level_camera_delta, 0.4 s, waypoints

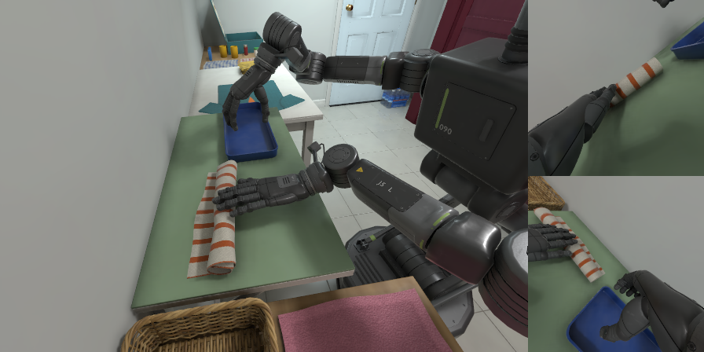R -52 293 588, 0 100 0, -92 0 -39, 73, tips 15 2 125, 21 90 126, 4 91 125, -13 91 121, -27 91 109. L -36 423 376, -47 88 -6, 87 47 12, 30, tips 56 -104 74, 26 -144 97, 4 -154 102, -18 -145 97, -40 -123 85. Base. Camera 1264, -3 64 77, 100 5 0

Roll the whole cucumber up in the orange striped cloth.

R500500500500500500500t500500500i500501500m500500500r500500500l500502500 L463502496500500500499t500500501i501500499r500500500l500499500 B501500500
